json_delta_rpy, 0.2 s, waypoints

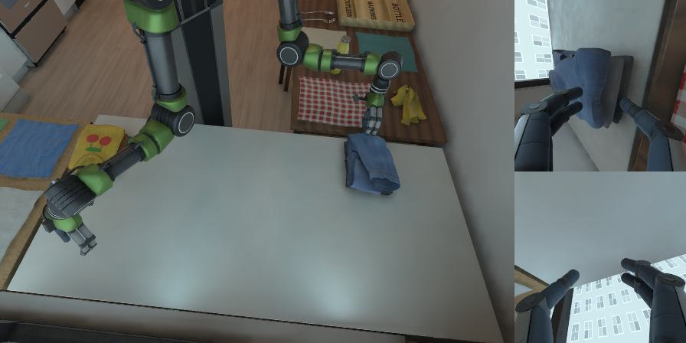R 121 -698 83, 17 -37 -91, 95 31 5, 59, tips 0 -39 146, 12 38 147, -12 37 146. L 556 251 84, 41 -66 -63, -34 54 -77, 53, tips 0 37 146, 12 -33 147, -12 -33 146. Base. Camera 609 -499 838, -29 38 -88, 76 65 3

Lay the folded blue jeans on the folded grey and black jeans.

{"right": {"position": {"x": 0.1, "y": 0.1, "z": -0.1}, "rotation": {"roll": 0.0, "pitch": 0.1, "yaw": 0.1}, "thumb": {"thumb_x": 0.0, "thumb_y": 0.2, "thumb_z": -0.1}, "index": {"index_x": 0.0, "index_y": 0.1, "index_z": -0.1}, "middle": {"middle_x": 0.0, "middle_y": 0.1, "middle_z": -0.1}}, "left": {"position": {"x": -5.3, "y": 8.2, "z": -0.1}, "rotation": {"roll": 0.0, "pitch": 0.1, "yaw": 0.0}, "grip": 0.40, "thumb": {"thumb_x": 0.0, "thumb_y": -3.0, "thumb_z": 0.1}, "index": {"index_x": 0.0, "index_y": -0.2, "index_z": 0.0}, "middle": {"middle_x": 0.0, "middle_y": -0.7, "middle_z": 0.1}}, "base": {"forward": -0.2, "left": -0.1, "turn_left": 0.0}}
